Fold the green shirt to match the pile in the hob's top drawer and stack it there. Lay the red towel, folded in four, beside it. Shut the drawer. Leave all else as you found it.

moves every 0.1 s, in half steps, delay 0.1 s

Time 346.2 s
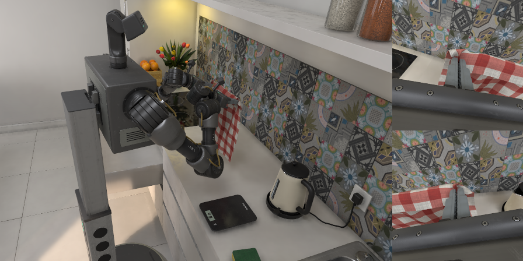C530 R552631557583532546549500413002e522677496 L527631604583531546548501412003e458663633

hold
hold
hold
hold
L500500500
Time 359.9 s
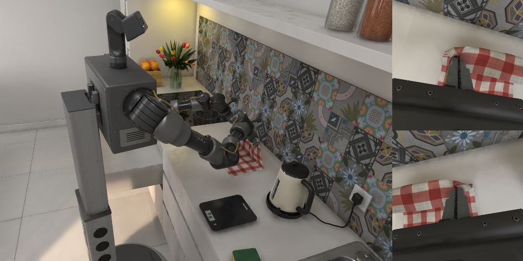C530 R589700578557579524538500408002e536664495 L568700627557579524538501408003e463672613

R437532474492500518500 L437532474492500520500
R438542476492500518500 L440542475492500520500
R440550475492502518500 L442550475492500520500
R444552476492502518500 L444552476492500520500
R447554477491500521500 L447552479492500520500
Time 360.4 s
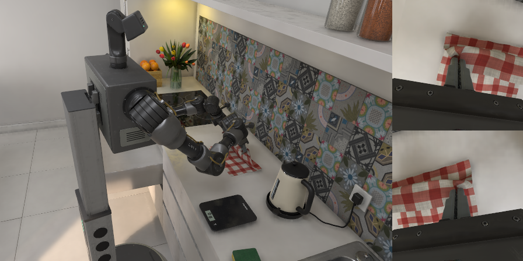C530 R574709572544588519538500408002e523675498 L554709621544588519538501408003e457680605

R450554480491500521500 L452552479492500520500
R453556483491500521500 L455554482491500521500
R460554485491502521500 L460556483491500521500
R467550486492500518500 L467550486492500520500
R475542490493500515500 L474542488495500517500
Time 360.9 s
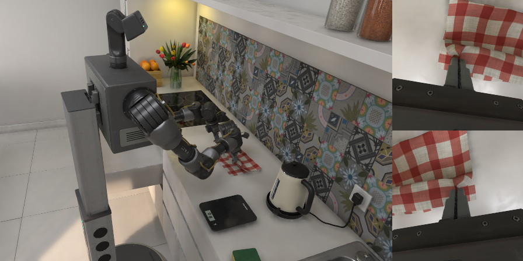C530 R563722567529595512538500407002e512681501 L543722616529595512538500408003e454684599

R482532492495500510500 L483530494496500512500
R492516495 L490518495
R497506497499500503500 L496506500
R500500500
hold
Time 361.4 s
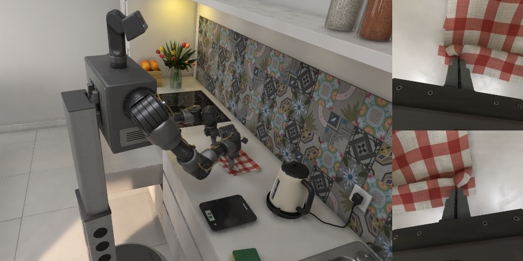C530 R560727566522597509538500408002e510682502 L540728615522597510538501408003e453685597

hold
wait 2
R497506499501500502500 L498508501499500503500
R497516499500500504500 L496516501500500504500
R495526498498500507500 L496524500498500505500
R497528497496500508500e515492501 L496528500496500506500
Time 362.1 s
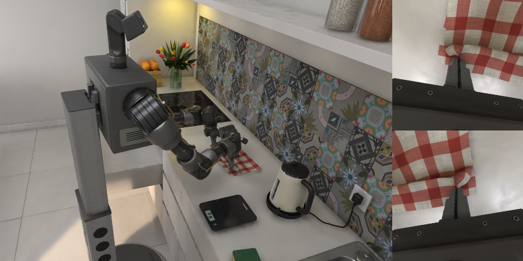C530 R560729566521597509538501408002e511682502 L539729615520597509538501408003e454685598

R495528498496500506500 L496530501496500506500
R497528499498500505500 L496528501498500505500
R497526499 L498524501
R499520498 L498518501501500502500
L498510501
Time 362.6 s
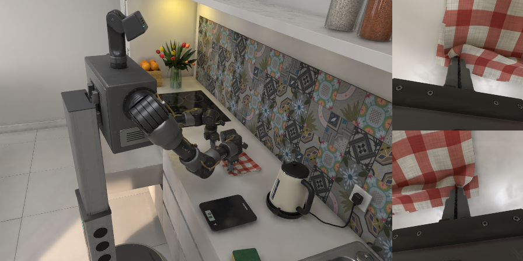C530 R559736566516598507538500408002e514681501 L539736615516598507538500408003e455684599

hold
hold
R502504499
hold
hold
R500504496498500501514 L501502504500500500514
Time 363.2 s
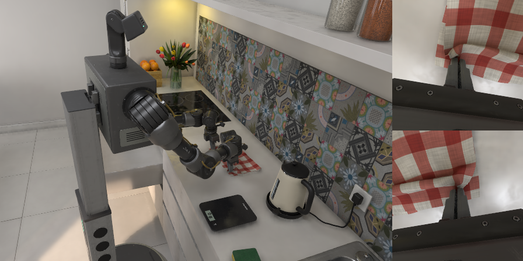C530 R559737566516598508538501408002e514681501 L538737615516598507539500408003e455684599

R503504490496500501500 L500502506
R504504488 L499502509
R506504487498502501521 L495502510500500500519
R503502490 L496500508
R503502490500500500508 L496502508500500500508
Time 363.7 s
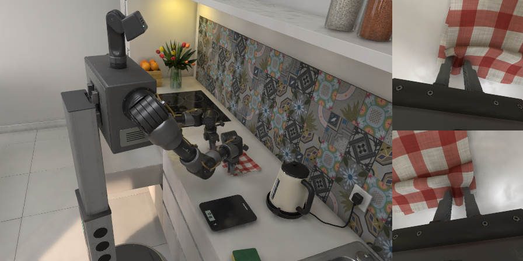C530 R560737564516599506538500407023e514681500 L538737617516598507538500408024e454684600

R503502490 L497502510
R504502492 L497500510
hold
R501502497
hold
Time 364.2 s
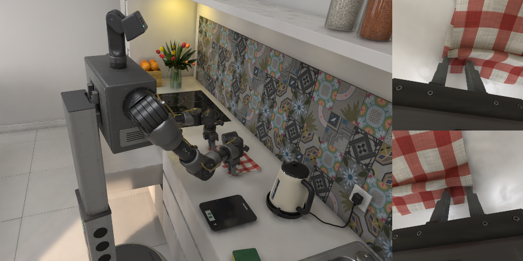C530 R560737562516599506538500408031e514681499 L537737618516598507538500408032e454684600

hold
R499504498 L502504499
L502506499
L500506500
L500506500
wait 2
R500508500 L500508500498502501500
R500510500499498498493 L500510500499502503493
R500510500 L501510497
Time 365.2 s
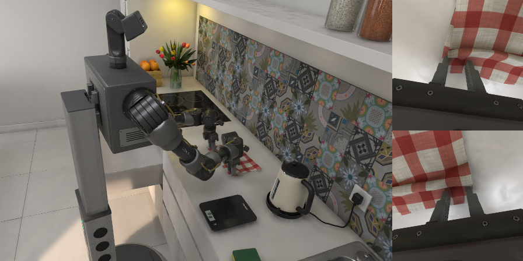C530 R560737562516598507538500408031e514681499 L537737618516598507538500408032e454684600

R499510503498498501490 L502510495501500502490
R500510504 L502510495
R500510504498500501490 L502510495500500500490
R498510505 L502510495
R497510503500500500497 L502510495498500501497
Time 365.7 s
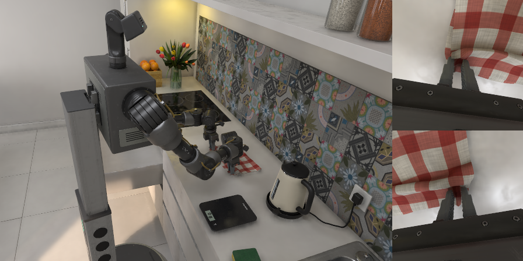C530 R560737563516598507539500408013e514681500 L538737617516599506538500407013e455684600

R498510505 L502510493
R498510505498500501496 L502510493501500502496
R496510508 L504510492
R496510508 L504510494500500500495
R496510508501500502495 L504510494
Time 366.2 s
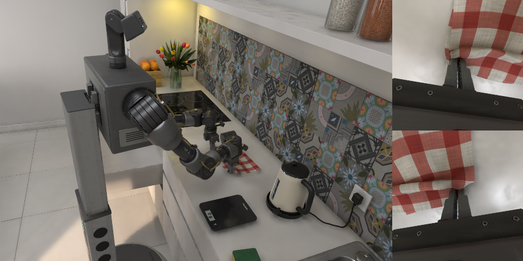C530 R560737564517598506539499408004e514681500 L538737616516599507538500408004e455684600

R496510508 L502510495
L502510495
hold
hold
hold
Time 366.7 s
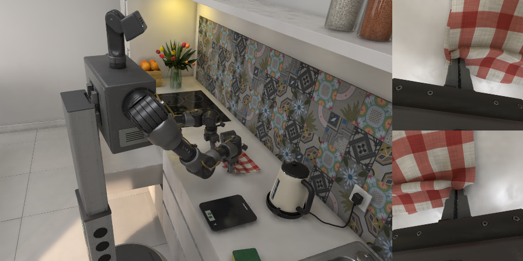C530 R559737565517598506538499408003e514681501 L539737615516598507538500408002e455684599

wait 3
R500496506501498497500 L502496499501500497500
R503482508504498494500 L504482500502500495500
R505470509505500492500 L507470502504500492500
R504466505505500492500 L504466500504500492500
R499476503 L501476497
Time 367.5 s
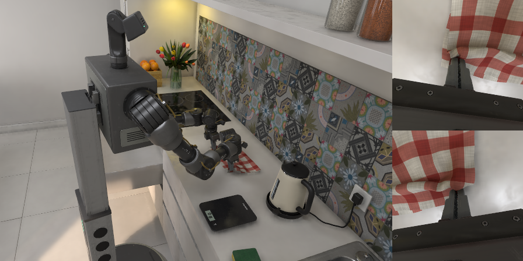C530 R560733566520598509539500408003e513682500 L540733615520598508538500408002e454685599

L499490498501500497500
hold
hold
hold
hold
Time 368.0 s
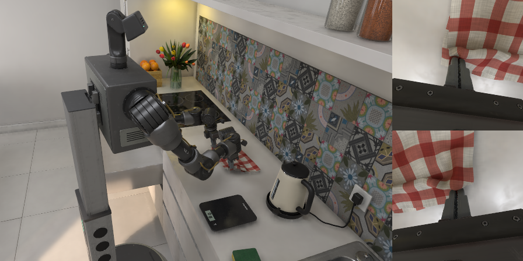C530 R560731567522597509539500408003e512682500 L540731615521597509538500408002e453685598

hold
hold
R500502500 L499506503
R500506500 L499512503499502503500
R500510500 L495518504498502505500
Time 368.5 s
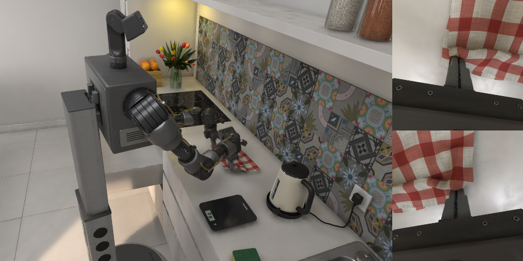C530 R560732566522597510539500408003e512682500 L540732615521597509538500408002e453685598

R497512499 L494520502496500508500
R497510499499502498500 L494520502
R497508499 L496514501498500505514
L498508501
R500502500
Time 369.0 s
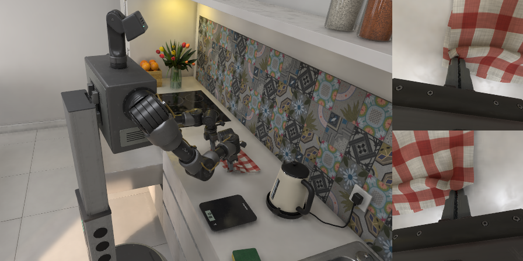C530 R559734566523597509538500408003e513682499 L539736616517598507538500407008e454684599

L500500500
L500498500500500500516
L502496499
L503492497500500500515
L503490497
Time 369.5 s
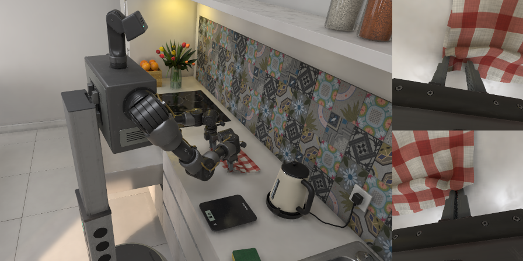C530 R559734566523597509538500408003e513682499 L539736615516598506538500407039e455684599

L501490497
L500494500
hold
L500500500
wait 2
L502502495
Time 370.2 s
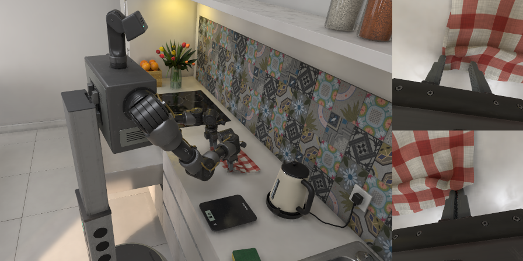C530 R559734566523597509538500408003e513682499 L539734615516598506538500407045e455684598

L504504492
L504508492500498500500
L502512495
L501514497
L501512497e503496509
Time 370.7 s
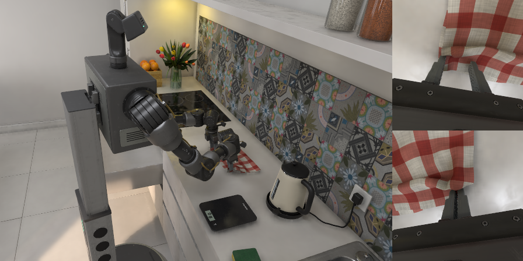C530 R559734566523597509538500408003e513682499 L540736614516598507539500408045e456683598

hold
L500504500
L498504501
L498504501501500502500
hold
hold
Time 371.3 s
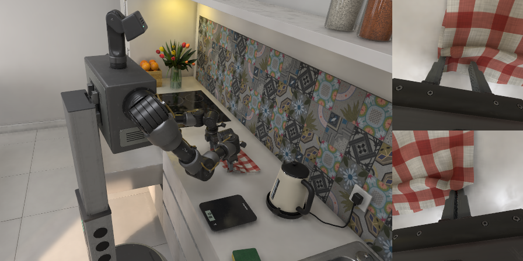C530 R559734566523597509538500408003e513682499 L540737614516598507539500408045e456683600

hold
L498506501
L497508499500500500492
hold
R501500502 L499508498500500500490
R499500503 L499508496
R500500504 L500508496498500501490
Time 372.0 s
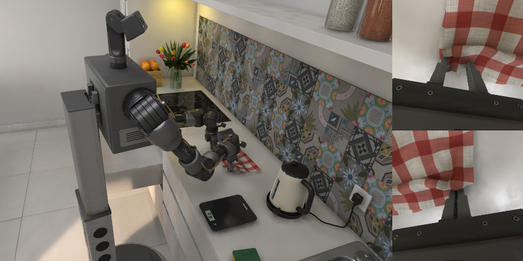C530 R559734566523597509538500408003e513682499 L540737613516598507539500408035e456683600

L500508496498500501490
L499508498500500500496
R499502503 L500508496
L500508496500500500493
R500500504 L500508496
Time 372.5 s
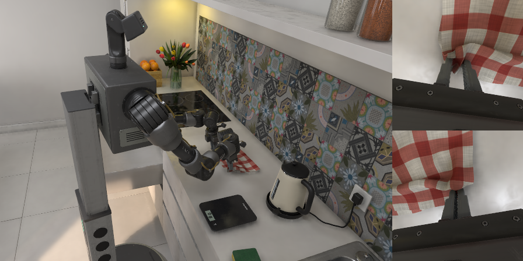C530 R559734567523597509538500408003e513682499 L540737613517598507539500408022e456683599

L500508496499500503494
R500500504
L500508496500502500497
L500508494500502500500
R501500502 L500508494
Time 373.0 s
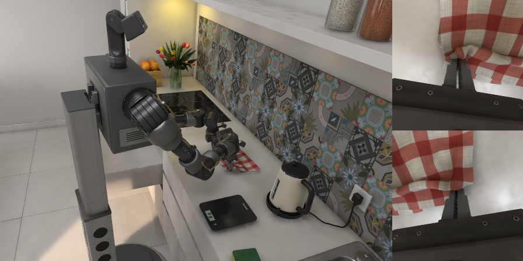C530 R559734568523597509538500408003e513682499 L541737612516598507539500408006e457683599

R500500504 L500508494
L500508496
L500508496
hold
hold
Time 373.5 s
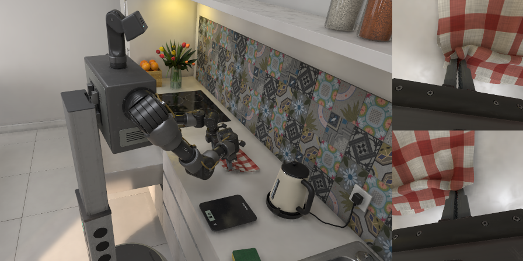C530 R558734568523597509538500408003e513682500 L541737611516598507538500408006e457683599

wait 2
R504494494502500499500 L502496493501500497500
R508486488503500497500 L504482488502500493500
R510474481504502492500 L508462482504502488495
R509464478505502490500 L512448481507502485500
R507456478508506486500 L518440480506508483500
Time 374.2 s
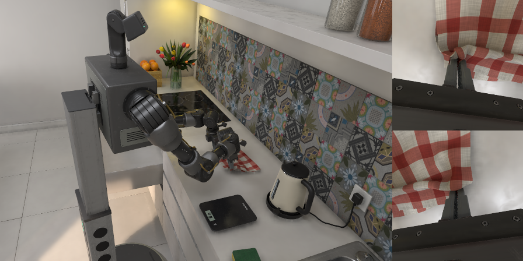C530 R560731566526596511537500407003e512683498 L542733609522597509538500407005e455684597

R506452481512510485500 L522442485506514483500
R507448485513514484500 L529442491506518483500
R505446485513514484500 L534442494506518481500
R503442484513514484500 L537440497506518481500
R501440485513514484500 L538442499504518482500
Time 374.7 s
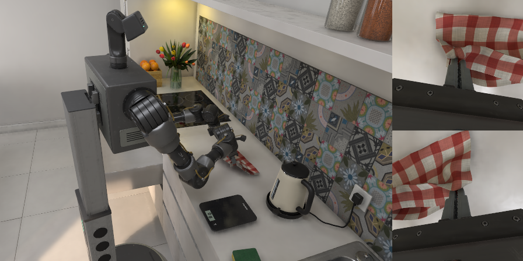C530 R561718561539591517529506405003e507688493 L549718606537592510526500404003e455685596

R501440485513514484500e488506492 L540442498506518483500
R499440485511514483500 L539442496506518481500
R499442485513516483500 L538444494506520481500
R496444484513516484500 L535446491504520482500
R494446483517514487500 L537446484503520484500
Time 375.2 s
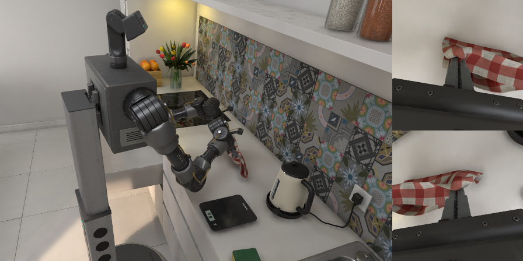C530 R561704558553582521519513403003e504690490 L558704605552585507511502401003e458682597

R491448482517512489500 L535448479501520487500
R489450483517510489500 L535450474502520489500
R487452481517510489500 L535452472501520491500
R484454480518512491500 L538454469501520491500
R484456480518512491500e488508485 L538456469500520489500
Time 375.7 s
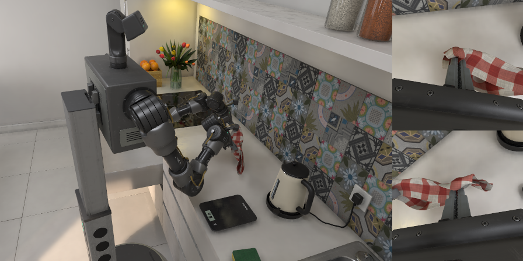C530 R559691553562573527511526404003e502692486 L567692599561579499494503400003e465677594

R482460481518510491500e491506486 L537458467500520489500
R483464483516508492500 L531462469501518491500
R486472486512508493500 L526470471500514494500
R490480489509506495500 L518480480500510496500
L509490490
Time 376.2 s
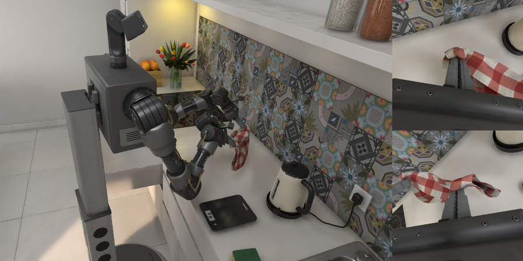C530 R555683549569565531506537407003e499694483 L574683592566575490481504402003e471671591

R499496498 L503496497
hold
hold
hold
hold
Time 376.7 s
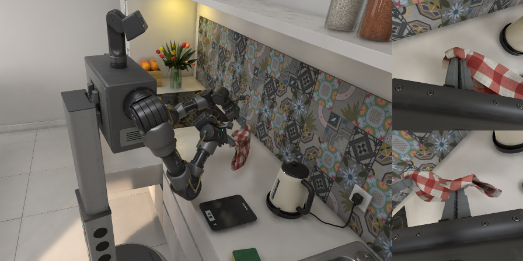C530 R555682549570564531506538408003e499694482 L575682591566575489479504402003e472670591

hold
hold
hold
hold
Re512498487
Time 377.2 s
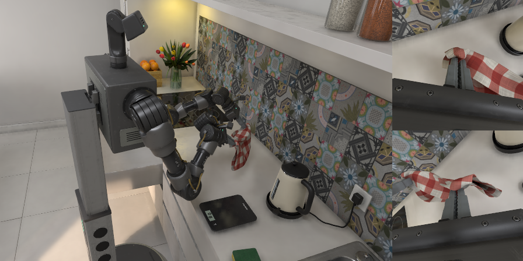C530 R555682549570564531506538408003e499694482 L575682591566575489479504402003e472670591

Re532494467
R500498500e550486452
Re557480447
Re560474448
Re559472453
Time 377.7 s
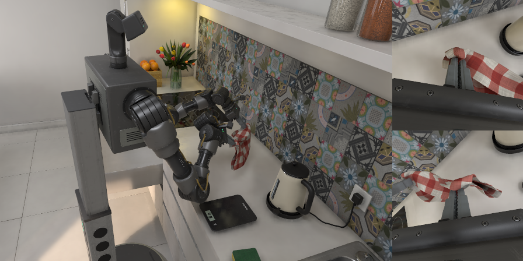C530 R555682549570564531506538408003e507691474 L575682591566575489479504402003e472670591

R497502499e553470459 L500502500500502500500
R493512498501504504500e538478469 L502510495500506504500
R486526497503506508500e515490482 L503522490501510508500
R475540496502510510500 L503534486502514512500
R471548496500512513500 L501544487501516515500
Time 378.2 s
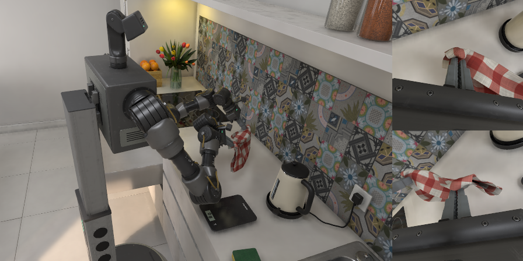C530 R553685548569566530502539408003e518686466 L576685590563577487475504403003e474669591

R468550501501512515500 L498546488502518516500
R468550505502512516500 L493546494501516515500
R467546510501512515500 L489546500505514513500
R465544515499512515500 L485544506506512511500
R465542519499510515500 L479542512505510509500
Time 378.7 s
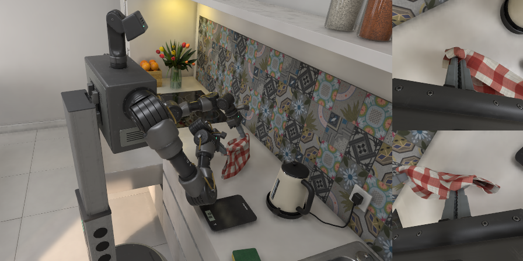C530 R546696549563574523488539409003e514688467 L575696588551584481462503407003e476665593

R461542523500510517500 L473542519505510509500
R460540525499510515500 L466540523505510509500
R459540528499512515500 L463540526505510509500
R461538527501510515500 L462540529505510509500
R462538529502510516500 L464540528505510509500
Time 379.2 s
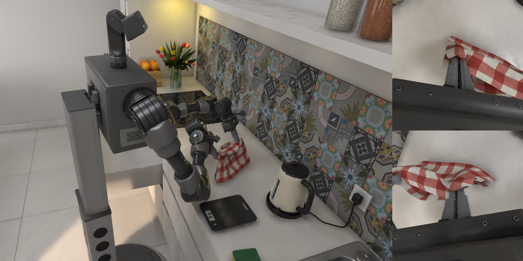C530 R537707555555582517475536410003e509691474 L567706593544588481454504411003e474667596

R462540529500510517500 L464540528506510511500
R464540530499512515500 L465540528508510510500
R464540530497512516500 L467540527508508510500
R466538530495512517500 L467540527506508511500
R464538530494510517500 L469538526506508511500
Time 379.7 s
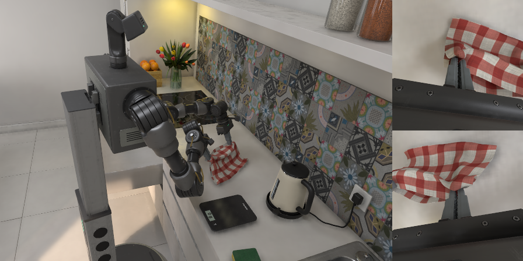C530 R528716562545588512462531413003e503692482 L559716600535592483448505415003e471670600

R466538530493510515500 L470538528506508511500
R466538530495512515500 L468538529506506511500
R466536530495512515500 L468538529506506511500
R469532526495510515500 L469534526506506511500
R473528525495508515500 L473530525505506509500
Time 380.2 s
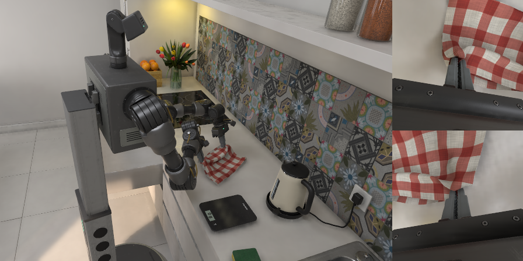C530 R520726570534594503451521416003e496693492 L552726607526596486442504418003e468671604

R477524519498508511500 L477524519505506507500
R484516514498506507500 L484518514
R491508505
R497502503
hold
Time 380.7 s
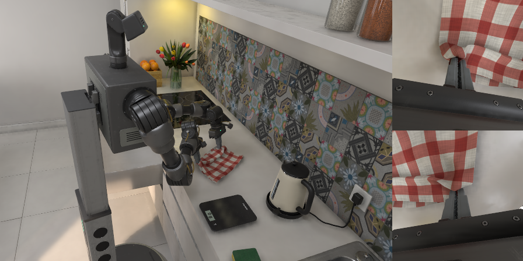C530 R516730573528596500446515418003e492692498 L548730611522597488440504420003e467671607

hold
hold
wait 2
Re509498497
Re518496496
Re524494495
